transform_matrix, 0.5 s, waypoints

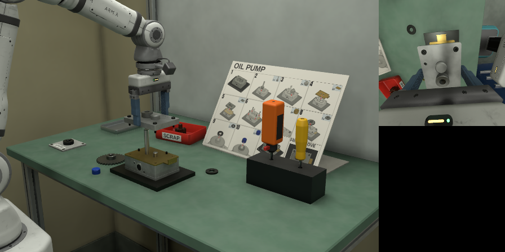R 516 -4 165, 0 0 -100, -100 -8 0, 90. Camera -182 -963 491, 63 72 -29, 75 -66 -2
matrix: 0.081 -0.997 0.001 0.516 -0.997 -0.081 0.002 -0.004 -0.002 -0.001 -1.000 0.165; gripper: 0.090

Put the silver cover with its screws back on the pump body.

matrix: 0.081 -0.997 -0.002 0.509 -0.997 -0.081 0.002 -0.006 -0.002 0.002 -1.000 0.151; gripper: 0.080
